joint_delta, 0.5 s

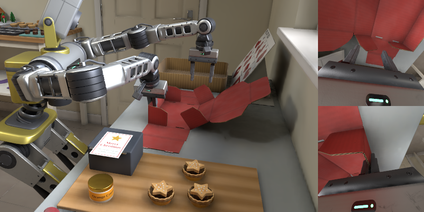R joints 108 38 -100 110 -73 64 -10, 418 -49 41, 7 37 -93, -98 19 0, 3. L joints 107 -4 -100 18 106 -103 -78, 600 97 116, -1 -1 -100, -98 18 0, 64. Torso joints 222. Base. Camera 508 -1034 480, -6 91 -40, 100 8 2

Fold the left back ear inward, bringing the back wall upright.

R496499501493501501485501 L495446397389587494442500
